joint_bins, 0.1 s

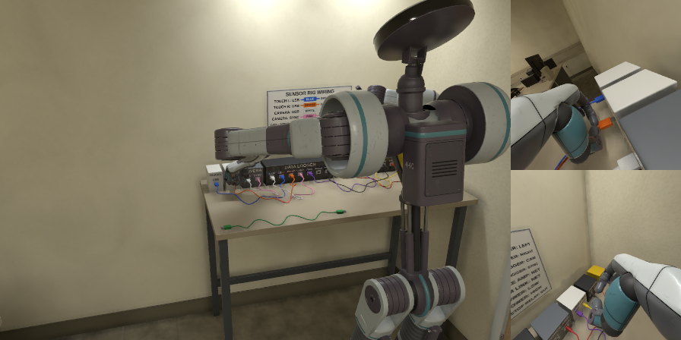R joints 82 51 -71 117 28 -107 135, 726 -270 325, 56 8 -82, 27 -96 9, 4, tips 24 41 133, 26 76 135, 9 54 93. L joints 83 34 -94 68 43 -94 134, 829 373 43, 15 11 -98, 1 -99 -11, 0, tips 24 -47 134, 29 -66 136, 9 -56 79. Torso joints 556. Base. Camera -958 671 817, 91 -21 -36, -23 -97 -2

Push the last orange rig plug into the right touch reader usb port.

128 128 128 128 128 128 128 8 128 128 128 128 128 128 128 128 128 128 128 128 129 128 128 128 0 128 129 129 127 127 129 128 128 128 128 128 128 128
